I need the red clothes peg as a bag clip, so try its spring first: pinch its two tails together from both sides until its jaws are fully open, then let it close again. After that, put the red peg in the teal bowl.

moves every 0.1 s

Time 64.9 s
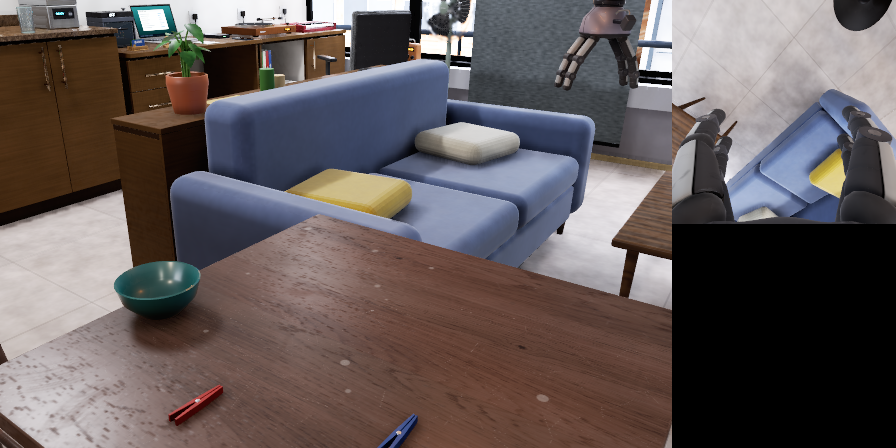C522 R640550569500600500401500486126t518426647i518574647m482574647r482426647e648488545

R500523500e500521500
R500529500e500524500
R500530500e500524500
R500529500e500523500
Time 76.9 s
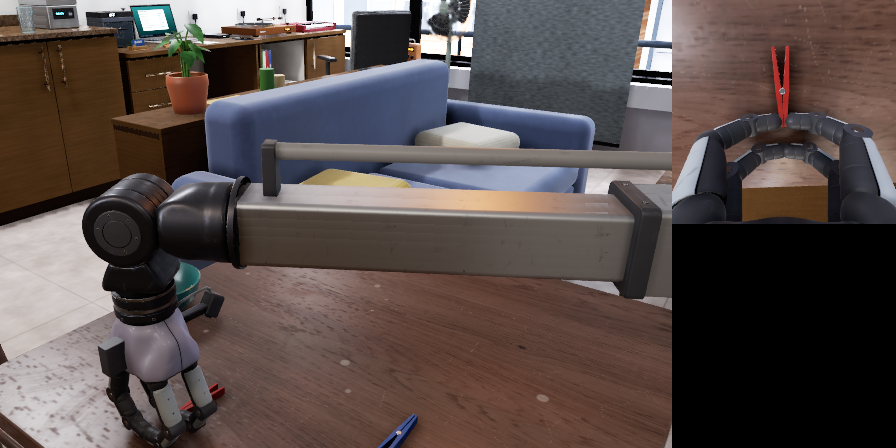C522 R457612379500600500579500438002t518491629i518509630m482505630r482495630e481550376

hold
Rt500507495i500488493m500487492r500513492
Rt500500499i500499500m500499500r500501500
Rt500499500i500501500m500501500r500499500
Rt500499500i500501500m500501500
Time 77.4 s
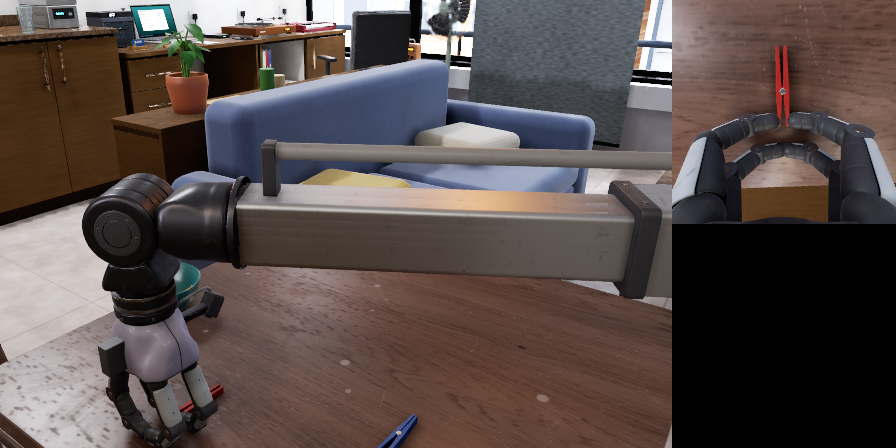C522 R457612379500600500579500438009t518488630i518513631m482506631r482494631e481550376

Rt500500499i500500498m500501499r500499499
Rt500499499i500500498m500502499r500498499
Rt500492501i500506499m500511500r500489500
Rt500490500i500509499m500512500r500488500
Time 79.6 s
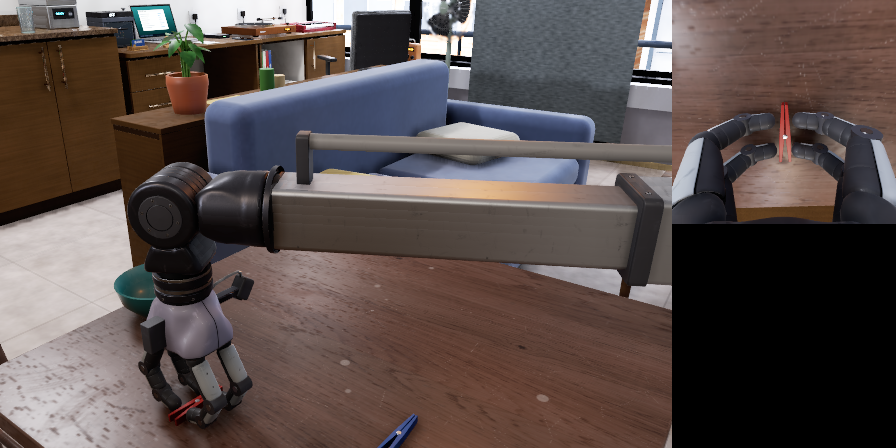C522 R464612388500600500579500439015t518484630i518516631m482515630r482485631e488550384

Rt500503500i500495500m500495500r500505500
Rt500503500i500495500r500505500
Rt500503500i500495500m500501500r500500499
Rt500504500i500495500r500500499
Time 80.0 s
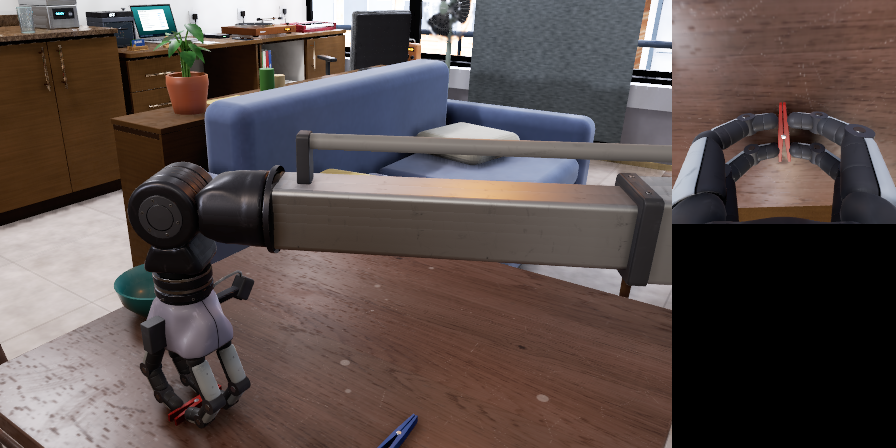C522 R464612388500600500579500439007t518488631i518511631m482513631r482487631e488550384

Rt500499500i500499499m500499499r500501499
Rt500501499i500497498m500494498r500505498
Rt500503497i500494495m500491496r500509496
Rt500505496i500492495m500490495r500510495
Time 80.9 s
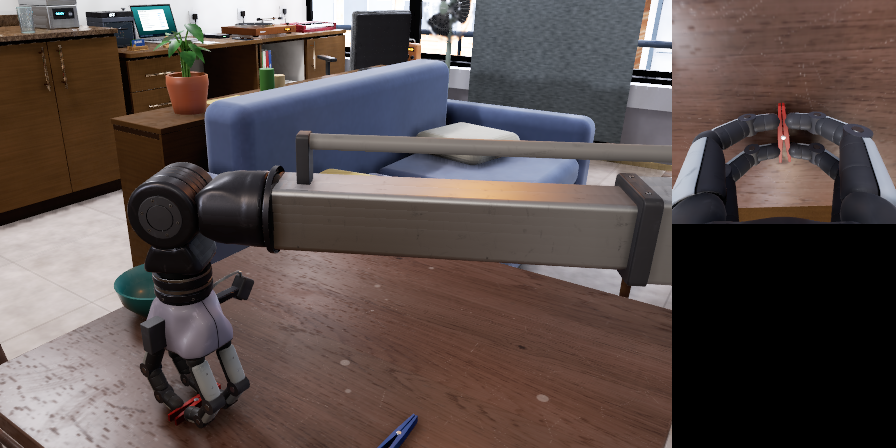C522 R464612388500600500579500439005t518489630i518509630m482512630r482488630e488550384

R500491500e501491501
R500482500e501483501
R500475500e501477501
R500471500e501476500
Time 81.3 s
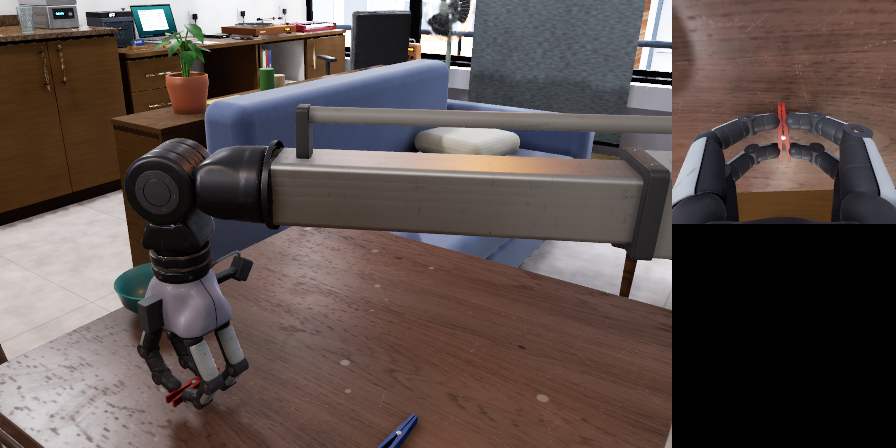C522 R464606388500600500579500439005t518489630i518509630m482512630r482488630e488544384

R500471500e501477500
R500472500e501477500
R500476500e501476500
R500484500e501485500
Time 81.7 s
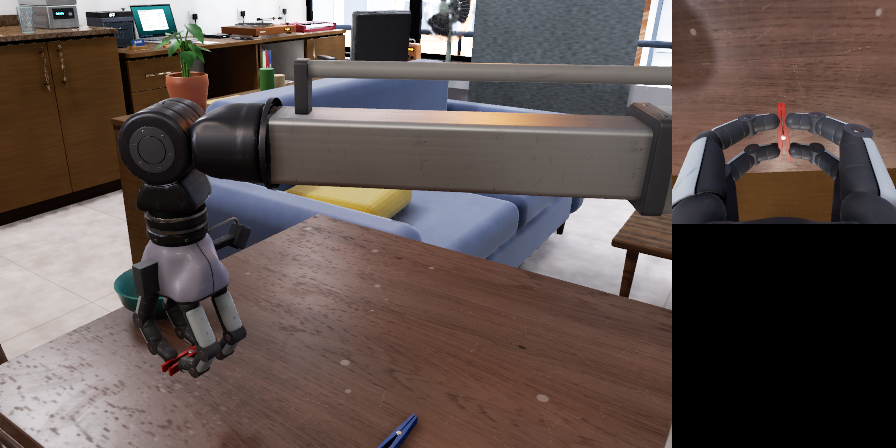C522 R464595388500600500579500439005t518489630i518509630m482512630r482488630e488534384

hold
hold
hold
hold
R496500508500504502500
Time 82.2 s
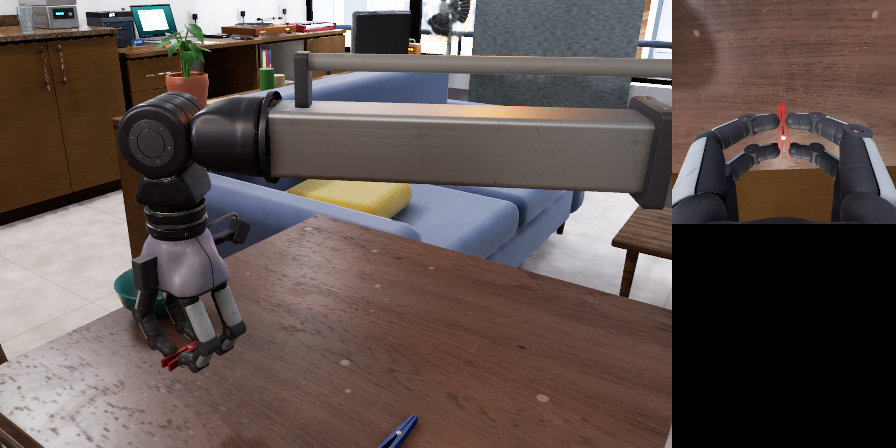C522 R464594388500600500579500439005t518489630i518509630m482512630r482488630e488533384

R492500516500508503500
R488500526500513503500
R486500531500516503500
R484500535500518504500
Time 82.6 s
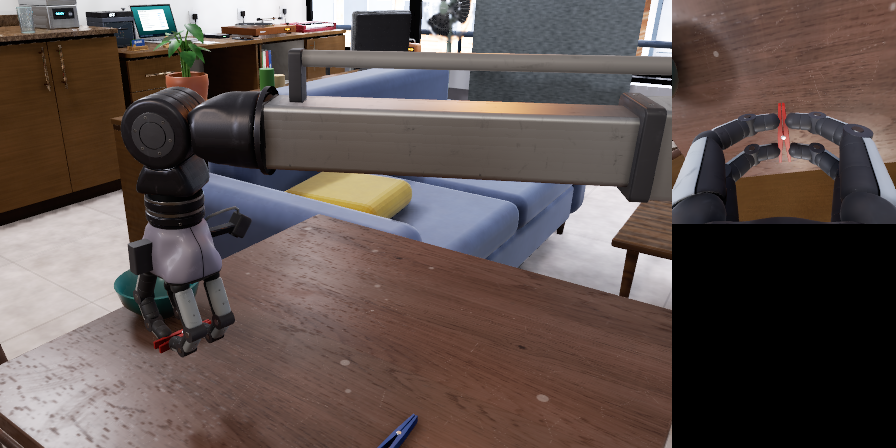C522 R459594397496600501568503427005t518489630i518509630m482512630r482488630e486533393

R484500535500519504500
R484500535500519504500
R484500534500518504500
R484499534499518505500
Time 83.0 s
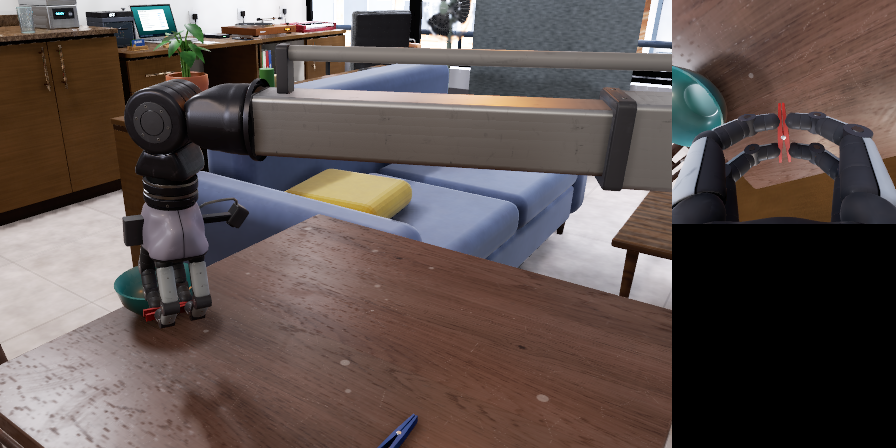C522 R453594412491600502546506412005t518489630i518509630m482512630r482488630e483533405

R483499535499518505500
R484499535499518504500i500493497m500491495
R484499535499518504500
R484499534499518504500
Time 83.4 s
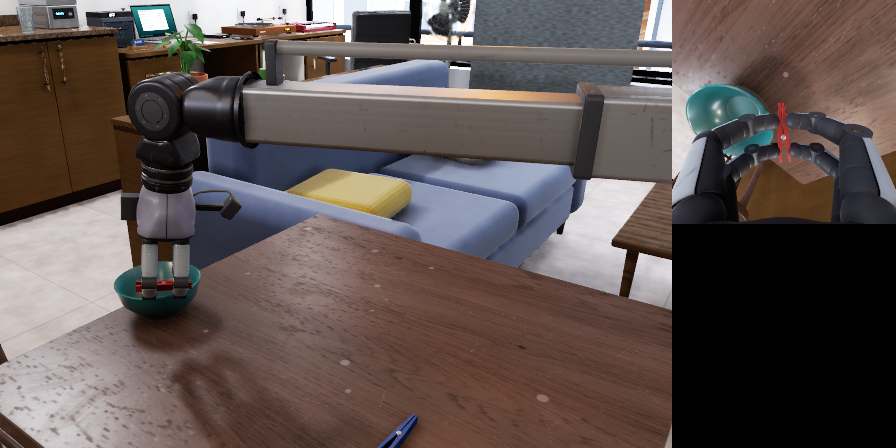C522 R446594426486599503521506403005t518489630i518509630m482512630r482488630e479533417

R484498532499517504500
R485499531499516504500
R488499527499514504500
R491499519499510503500
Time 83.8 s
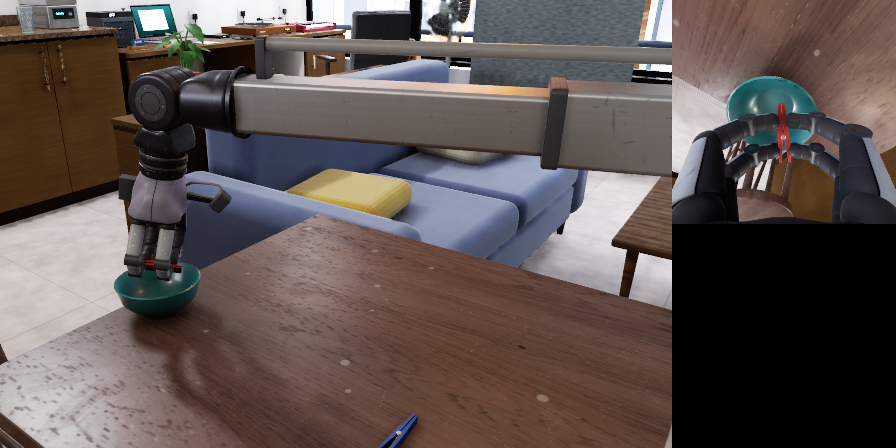C522 R440593439481598506498505400005t518489630i518509630m482512630r482488630e475533428

R494499513500506502500
R497499507500503501500
hold
hold
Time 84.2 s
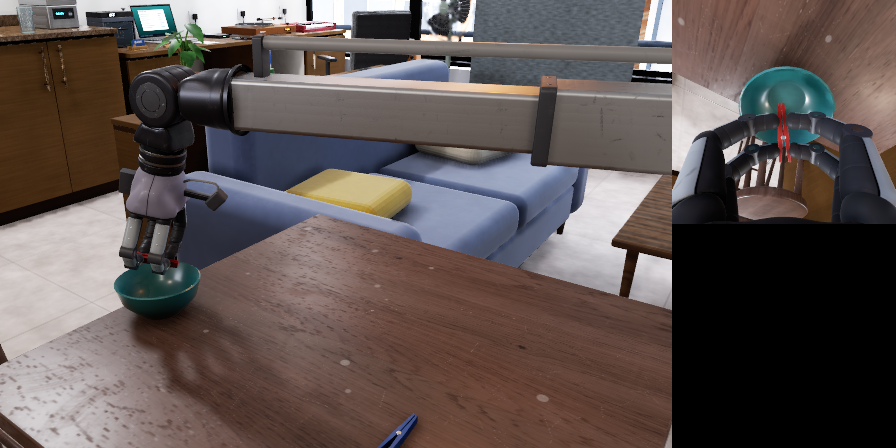C522 R438593442480598506492505400005t518489630i518509630m482512630r482488630e475533431

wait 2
R500502500
R500509500e499509500
R500517500e499517500
R500522500e499521500
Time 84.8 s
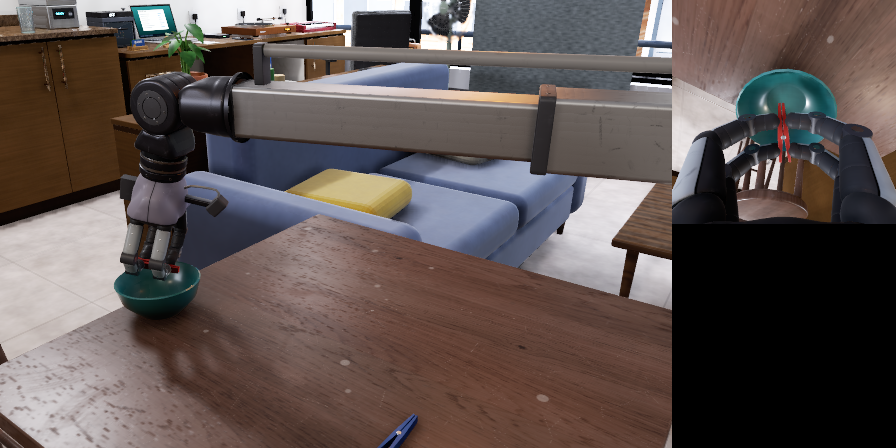C522 R438597442480598506493505400005t518489630i518509630m482512630r482488630e475536431

R500520500e499520500
R500513500e499513500
hold
hold
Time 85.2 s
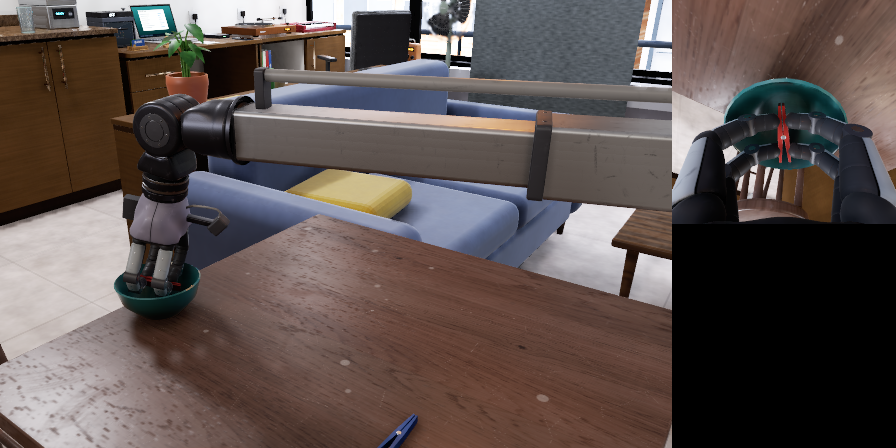C522 R438602442480598506493505400005t518489630i518509630m482512630r482488630e475542431

hold
Rt500502499i500496498m500495497r500505498
Rt500500501i500499500m500499500r500501500
Rt500499500i500501500m500501500r500499500
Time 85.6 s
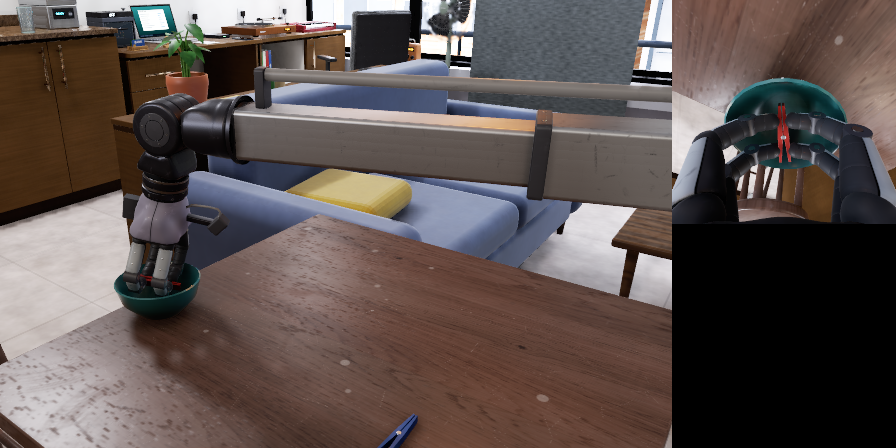C522 R438602442480598506493505400005t518488630i518509630m482513630r482487631e475542431

Rt500498500i500502500m500502500r500498500
Rt500498499i500502499m500502499r500498499
Rt500497500i500503500m500503500r500497500
Rt500498500m500502500r500498500
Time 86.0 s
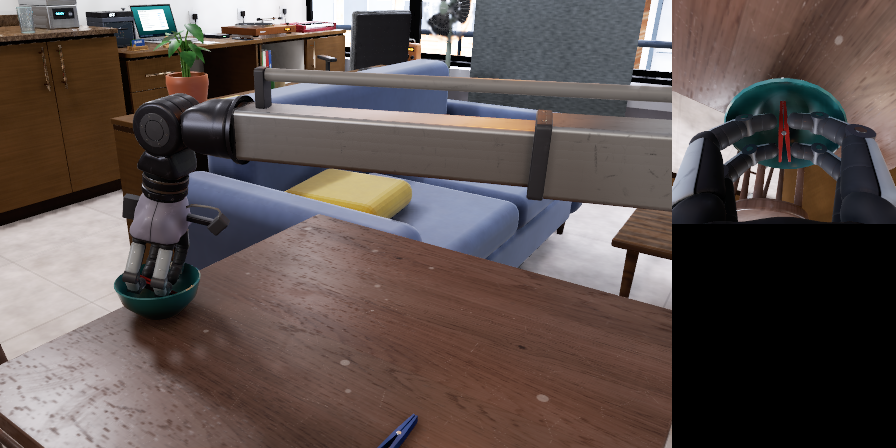C522 R438602442480598506493505400010t518486630i518512630m482515630r482485630e475542431

Ri500504500
Rt500499500
hold
hold
hold
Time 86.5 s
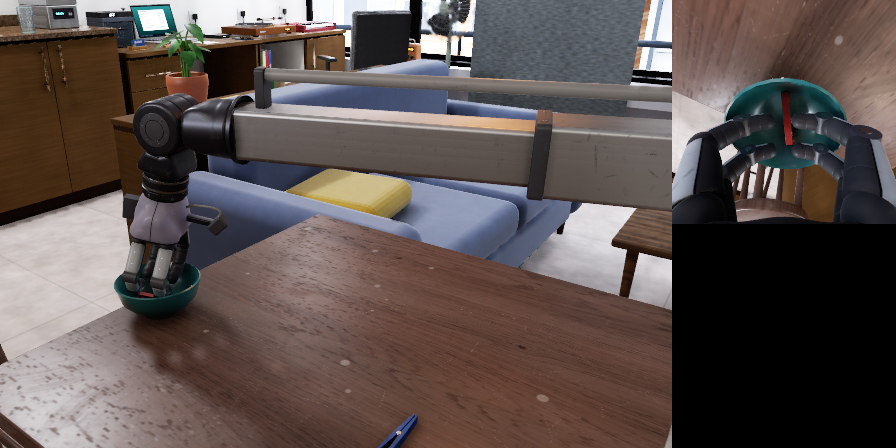C522 R438602442480598506493505400016t518484630i518516630m482516630r482484631e475542431

R500498500
R500492500e499492500
R500484500e499484500
R500476500e500479499
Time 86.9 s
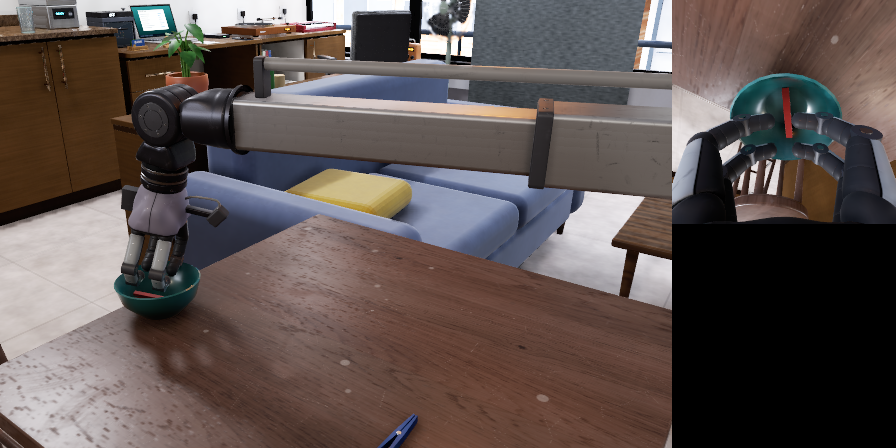C522 R438598442480598506493505400016t518484630i518516630m482516630r482484631e475539431

R500471500e502477499
R500470500e502477499
R500471500e501477499
R500471500e500477500
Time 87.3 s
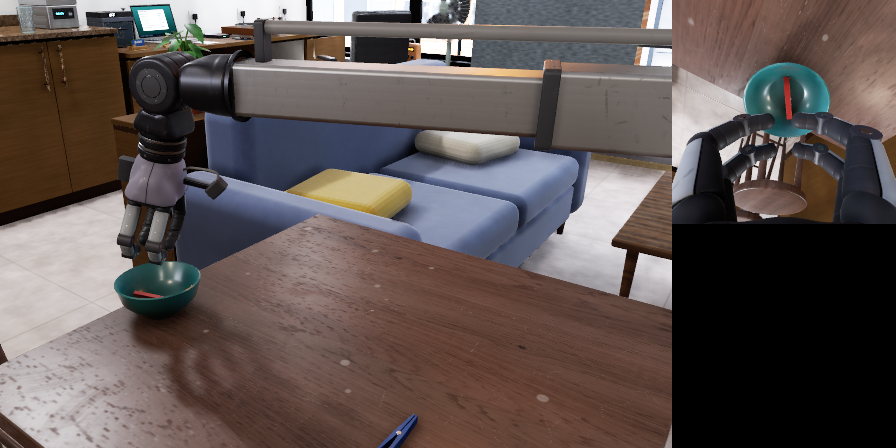C522 R438588442479597507492505400016t518484630i518516630m482516630r482484631e475529430

R500472500e500477500
R500472500e500477500
R500475500e498476500
R500483500e497483500
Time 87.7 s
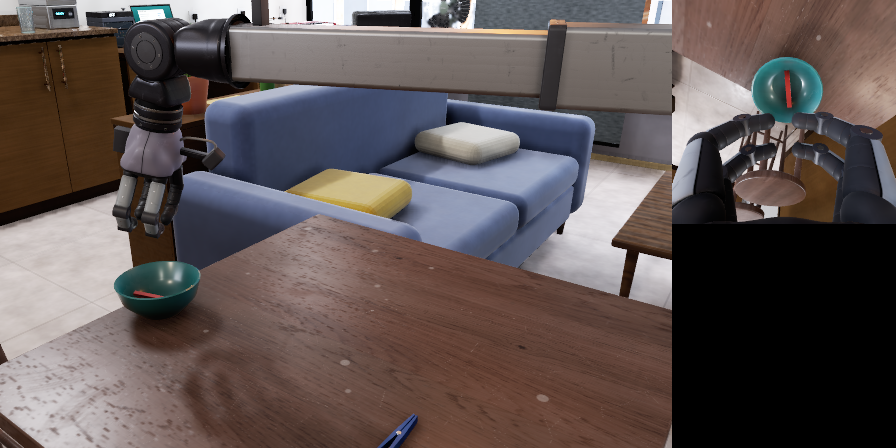C522 R438578442480598506493505400016t518484630i518516630m482516630r482484631e475519431

hold
hold
hold
hold
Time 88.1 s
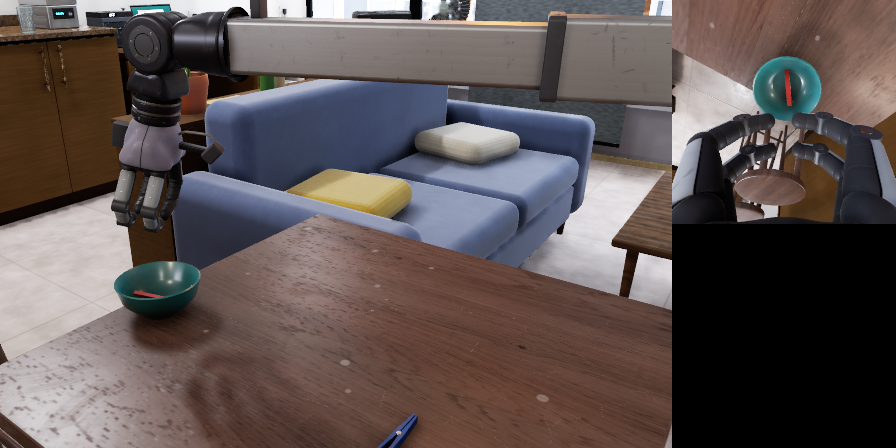C522 R438577442480598506493505400016t518484630i518516630m482516630r482484631e474517431

hold
hold
hold
hold
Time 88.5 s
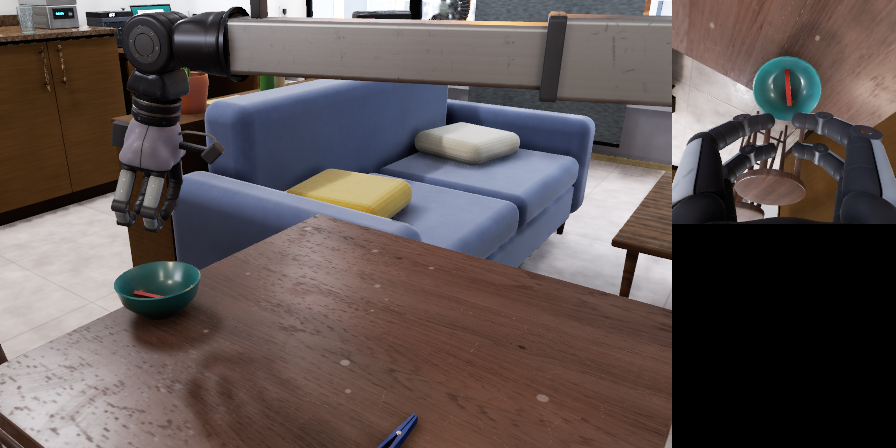C522 R438577442480598506493505400016t518484630i518516630m482516630r482484631e475517431

hold
hold
hold
hold
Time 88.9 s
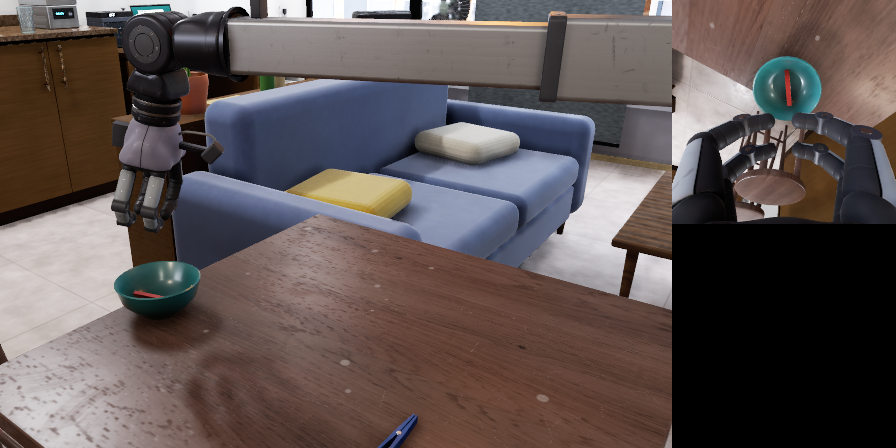C522 R438577442480598506493505400016t518484630i518516630m482516630r482484631e475517431

done
